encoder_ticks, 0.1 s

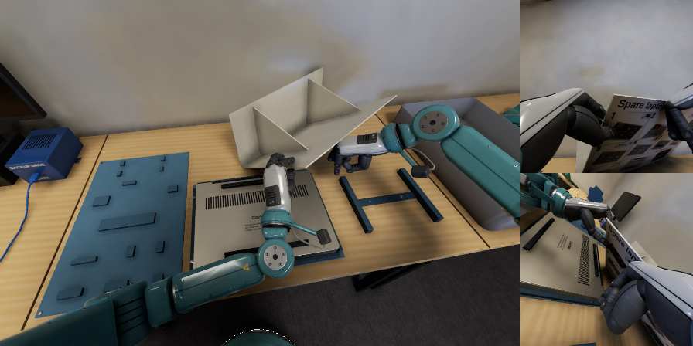R joints 60 46 -47 90 92 -65 -44, 550 -188 97, 5 13 -99, 31 94 14, 0, tips 21 44 80, 17 48 124, 6 44 75. L joints 32 5 -69 97 -78 -70 118, 525 -54 147, 88 -34 -32, -45 -45 -77, 0, tips 15 -40 124, 22 -52 126, 3 -52 124. Torso joints 225. Base. Camera 179 3 529, 63 3 -77, 4 -100 0
2731,2567,1510,3076,3096,1306,1542,0,21,44,80,17,48,124,6,44,75,2416,2103,1264,3156,1163,1256,3391,0,15,-40,124,22,-52,126,3,-52,124,225,0,0,2048

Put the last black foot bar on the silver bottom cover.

2733,2566,1510,3076,3096,1304,1543,0,21,44,81,17,47,125,6,44,75,2414,2111,1269,3174,1176,1262,3385,0,18,-68,110,19,-29,115,4,-43,119,225,0,0,2048
